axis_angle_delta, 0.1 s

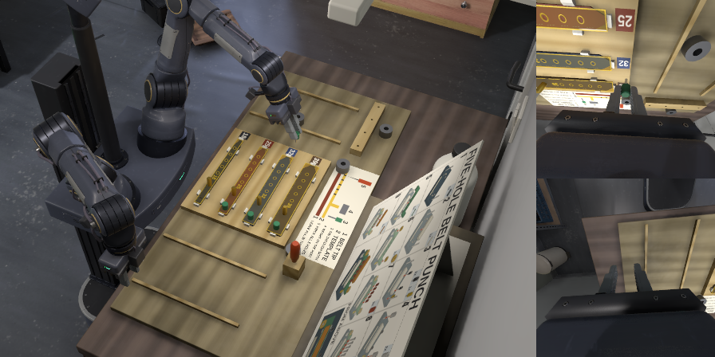R 385 -480 196, 0 0 -100, 0 100 0, 30. L 517 161 114, 41 -2 -91, 4 100 0, 16. Base. Camera 1013 -1100 1524, -27 58 -77, 91 42 1

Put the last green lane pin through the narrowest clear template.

right position: 0.0 0.0 0.0
left position: -3.1 -5.2 0.0; rotation: -0.14 0.30 -0.94 1.6; gripper: 1.1
base: 0.0 0.0 0.0
